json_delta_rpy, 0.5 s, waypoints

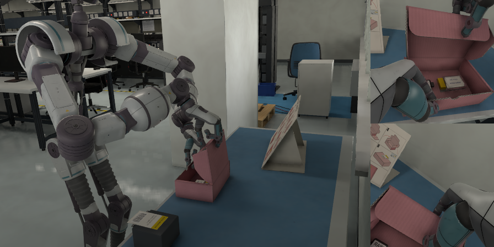R 643 7 211, 4 0 -100, 100 8 4, 22, tips 22 28 153, 23 88 155, 8 54 92. L 516 80 65, -5 -63 -77, -99 -10 14, 0, tips 23 -48 153, 25 -70 154, 9 -55 78. Base. Camera 1155 -1194 714, -44 85 -30, 90 44 -6

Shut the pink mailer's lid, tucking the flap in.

{"right": {"position": {"x": -12.3, "y": -1.1, "z": -4.7}, "rotation": {"roll": 0.2, "pitch": -2.8, "yaw": 0.0}, "grip": 0.03, "thumb": {"thumb_x": -0.1, "thumb_y": 7.3, "thumb_z": -1.2}, "index": {"index_x": 1.2, "index_y": -7.9, "index_z": -1.1}, "middle": {"middle_x": 0.8, "middle_y": 0.1, "middle_z": -7.8}}, "left": {"position": {"x": -20.9, "y": 11.7, "z": 40.2}, "rotation": {"roll": 0.0, "pitch": 0.1, "yaw": 0.0}, "grip": 0.10, "thumb": {"thumb_x": -0.3, "thumb_y": 15.1, "thumb_z": 0.1}, "index": {"index_x": -2.0, "index_y": -13.4, "index_z": -0.1}, "middle": {"middle_x": 0.0, "middle_y": 1.0, "middle_z": 5.7}}, "base": {"forward": -0.1, "left": 0.1, "turn_left": 0.0}}
